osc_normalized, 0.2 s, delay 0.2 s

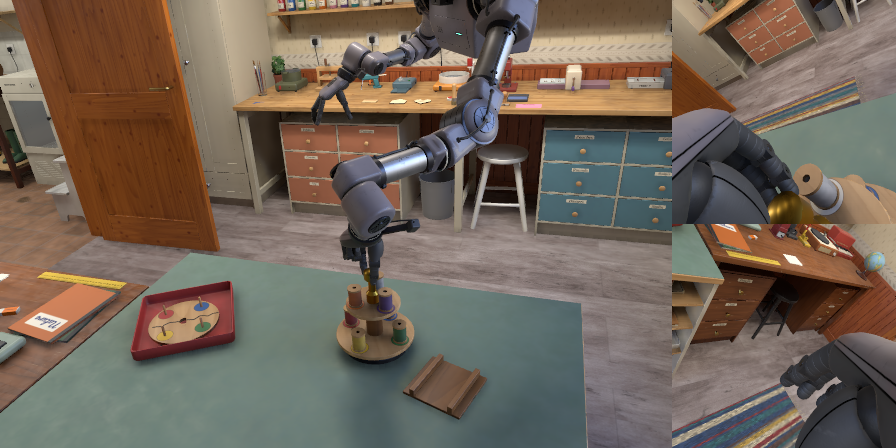R 350 -361 276, 0 0 -100, 100 0 0, 96, tips 15 -12 123, 26 105 124, 5 106 125, -16 106 122, -40 102 103. L 468 489 182, 1 0 -100, 9 100 0, 24, tips 16 -27 124, 22 -67 125, 5 -66 125, -12 -43 56, -28 -40 51. Base. Camera 692 1377 763, -16 -88 -45, -97 22 -9

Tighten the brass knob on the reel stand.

[0.000, 0.000, 0.000, 0.000, 0.000, 0.000, -1.00, 0.000, 0.000, 0.000, 0.000, 0.000, 0.000, 0.000, 0.000, 0.000, 0.000, 0.000, 0.000, 0.000, 0.000, 0.000, 0.000, 0.000, 0.000, -0.005, 0.003, -0.010, 0.80, 0.000, 0.000, 0.000, 0.000, 0.000, 0.000, 0.000, 0.000, 0.000, 0.000, 0.000, 0.000, 0.000, 0.000, 0.000, 0.000, 0.000, 0.000]
